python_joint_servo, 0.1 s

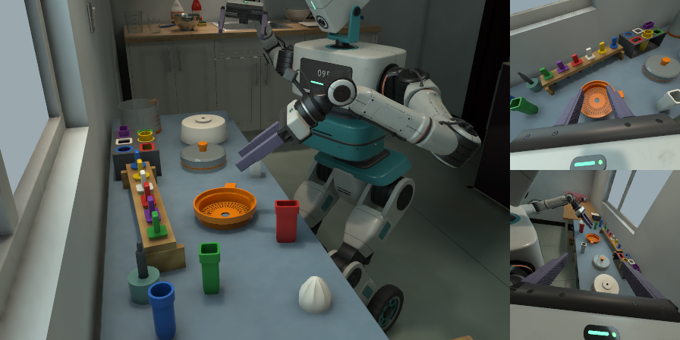R joints 103 126 -39 124 -23 82 -26, 217 -307 338, 64 64 -42, 74 -67 11, 128. L joints 74 51 -52 98 -94 66 -4, 608 167 150, 54 -55 -63, -71 -70 0, 55. Torso joints 202. Base. Camera 1182 862 546, -60 -68 -43, -75 66 0
right.servo_j([1.791, 2.203, -0.687, 2.172, -0.406, 1.425, -0.448])
right.gripper.move(0.128)
left.servo_j([1.292, 0.895, -0.902, 1.706, -1.638, 1.147, -0.069])
left.gripper.move(0.055)
torso.move(0.202)
base.move(0.000, 0.000, 0.000)

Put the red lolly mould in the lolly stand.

left.servo_j([1.270, 0.989, -0.862, 1.674, -1.561, 1.176, -0.164])
